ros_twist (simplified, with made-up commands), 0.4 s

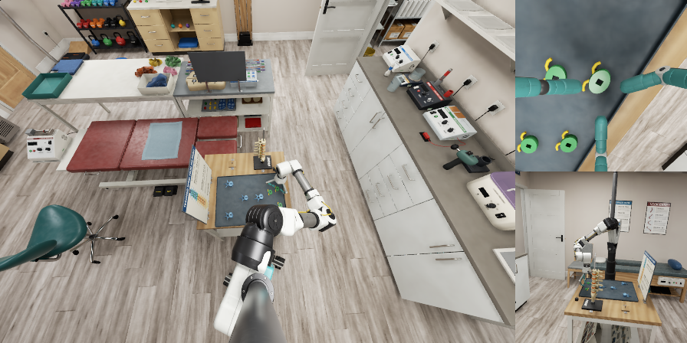R 30 -599 830, 0 1 -100, -93 -37 0, 47, tips 0 -30 167, 26 15 167, -26 15 167. Base. Head -69 61. Camera -9 -72 2031, 17 -44 -88, -94 -35 0

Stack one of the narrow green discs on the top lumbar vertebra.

twist: {linear: {x: 0.001, y: -0.001, z: -0.056}, angular: {x: 0.00, y: 0.00, z: 0.02}}
gripper: {position: 0.047}
thumb: {thumb_x: 0.000, thumb_y: 0.000, thumb_z: 0.000}
index: {index_x: 0.000, index_y: 0.000, index_z: 0.000}
middle: {middle_x: 0.000, middle_y: 0.000, middle_z: 0.000}
cmd_vel: {linear: {x: 0.000, y: 0.000}, angular: {z: 0.000}}
head: {pan: 0.00, tilt: 0.00}
